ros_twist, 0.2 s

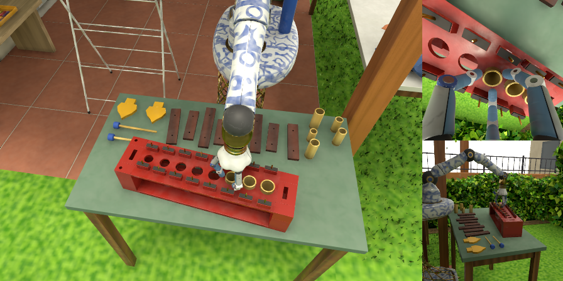R 635 11 141, -1 0 -100, 13 99 0, 42, tips 0 -30 147, 25 14 147, -25 14 147. Base. Camera 1091 16 901, -60 -9 -79, -15 99 0

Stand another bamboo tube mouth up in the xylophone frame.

twist: {linear: {x: -0.020, y: 0.019, z: 0.106}, angular: {x: 0.00, y: 0.00, z: 0.00}}
gripper: {position: 0.050}
thumb: {thumb_x: 0.000, thumb_y: 0.000, thumb_z: 0.000}
index: {index_x: 0.000, index_y: 0.000, index_z: 0.000}
middle: {middle_x: 0.000, middle_y: 0.000, middle_z: 0.000}
cmd_vel: {linear: {x: 0.000, y: 0.000}, angular: {z: 0.00}}
